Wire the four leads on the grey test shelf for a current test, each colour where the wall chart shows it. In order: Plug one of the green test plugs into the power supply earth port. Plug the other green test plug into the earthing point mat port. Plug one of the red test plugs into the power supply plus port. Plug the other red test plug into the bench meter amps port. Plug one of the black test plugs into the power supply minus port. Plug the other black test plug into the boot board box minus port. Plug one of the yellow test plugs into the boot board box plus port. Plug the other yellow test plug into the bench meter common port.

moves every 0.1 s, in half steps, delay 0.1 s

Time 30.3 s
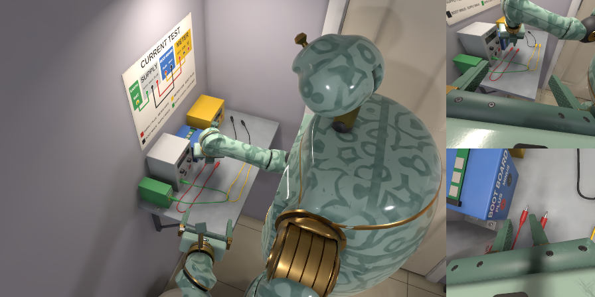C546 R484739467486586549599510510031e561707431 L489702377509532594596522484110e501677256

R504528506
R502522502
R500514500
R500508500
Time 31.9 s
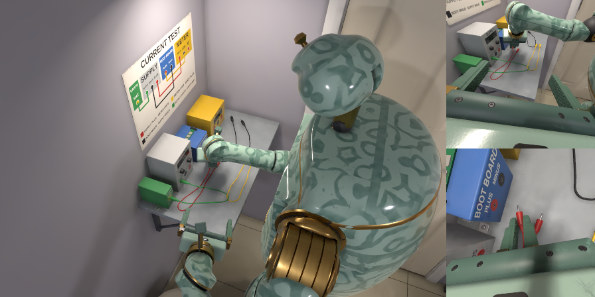C546 R487739466482583552598510517011e567708433 L489702377509532594596522484110e501677256

R498460474501442492500e535498539
R490474467500438494500e532494549
R487488461502436494500e530490554
R487496459502436494500e526484558
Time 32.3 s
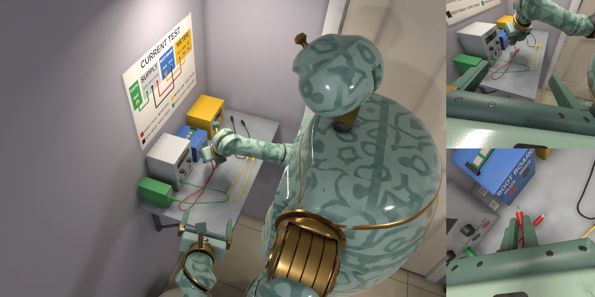C546 R486733460467584543584506553011e573707440 L489702377509532594596522484110e501677256

R485502463502436494500e521480564
R482508467502436496500
R478514474502444496500
R473516482502456498500
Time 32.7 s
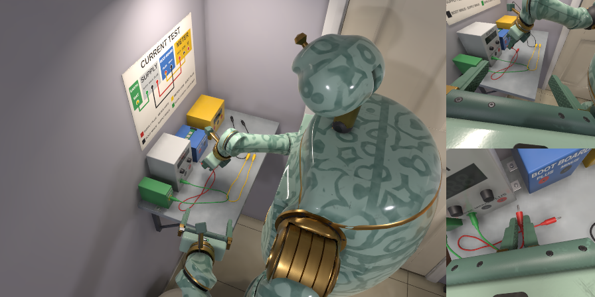C546 R482734452452584525547500588011e577702455 L489702377509532594596522484110e501677256

R472516494500474500500
R474512502
R484506503
hold
